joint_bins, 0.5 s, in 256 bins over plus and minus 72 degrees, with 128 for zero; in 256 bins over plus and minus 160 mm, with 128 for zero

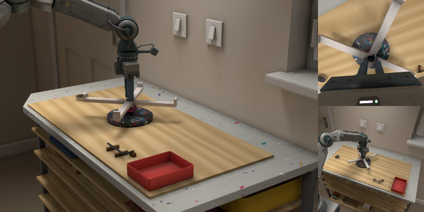R joints -14 50 -40 76 33 65 168, 670 -87 96, 1 0 -100, -28 -96 0, 19. Torso joints 483. Camera -107 -1462 599, 52 79 -33, 84 -55 -1

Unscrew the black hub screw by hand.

128 129 128 127 128 129 128 16 128
